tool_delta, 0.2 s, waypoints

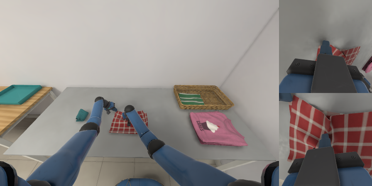R -119 775 498, -19 94 28, 94 9 34, 0. L -244 776 595, 43 87 24, 88 -47 12, 0. Base. Head 0 42. Camera 1600, 0 67 74, 100 0 0

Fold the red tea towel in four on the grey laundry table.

R501505493498500501500 L499503494506501508501 B500500500 E500501
